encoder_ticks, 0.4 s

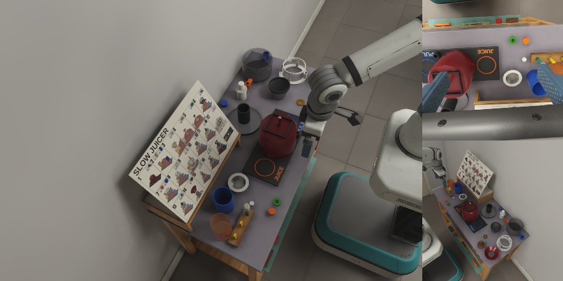R joints -38 5 113 0 62 38, 388 253 397, 0 0 -100, 0 100 0, 110. Torso joints 542. Camera 349 774 1177, 33 -43 -84, -89 -45 -12
1621,2099,3335,2048,2758,2475,110,542

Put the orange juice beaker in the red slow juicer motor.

1616,2124,3321,2048,2748,2486,92,542
